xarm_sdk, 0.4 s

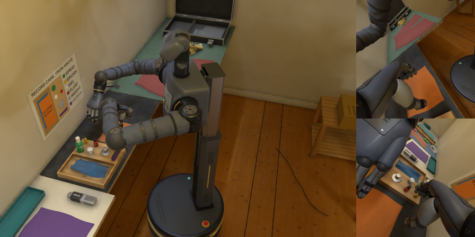R 467 -202 165, 0 1 -100, 52 85 1, 72, tips 15 4 124, 21 90 125, 4 91 125, -13 91 122, -27 93 108. L 335 -120 164, 0 0 -100, 52 85 0, 72, tips 15 -4 124, 21 -90 126, 4 -91 125, -12 -91 122, -27 -93 108. Base. Camera 407 1260 1343, -20 -73 -65, -97 25 1
right.set_servo_cartesian([467.3, -201.6, 165.2, 179.3, -0.1, 148.5])
right.set_gripper_position(637)
right.move_thumb(15.0, 3.5, 124.2)
right.move_index(20.9, 90.1, 125.2)
right.move_middle(3.8, 90.8, 125.4)
right.move_ring(-12.8, 91.4, 121.9)
right.move_little(-27.3, 92.7, 107.9)
left.set_servo_cartesian([335.4, -120.0, 164.4, -179.9, -0.2, 148.5])
left.set_gripper_position(637)
left.move_thumb(15.0, -3.7, 124.5)
left.move_index(20.9, -90.4, 125.5)
left.move_middle(3.9, -90.8, 125.0)
left.move_ring(-12.2, -91.3, 121.9)
left.move_little(-27.1, -92.7, 107.9)
base.move(0.0, 0.0, 0.0)

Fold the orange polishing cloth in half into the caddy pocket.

right.set_servo_cartesian([440.7, -242.5, 111.1, 179.5, -0.4, 148.6])
right.set_gripper_position(636)
right.move_thumb(14.7, 3.0, 124.0)
right.move_index(20.9, 89.8, 125.1)
right.move_middle(3.8, 90.3, 125.4)
right.move_ring(-12.8, 91.5, 122.0)
right.move_little(-27.2, 92.8, 108.0)
left.set_servo_cartesian([309.3, -161.6, 110.5, -179.7, 0.0, 148.5])
left.set_gripper_position(639)
left.move_thumb(15.1, -3.3, 124.5)
left.move_index(20.9, -90.1, 125.5)
left.move_middle(3.8, -91.2, 125.0)
left.move_ring(-12.3, -91.6, 121.9)
left.move_little(-27.8, -92.5, 108.0)
base.move(-0.1, 0.0, 0.0)
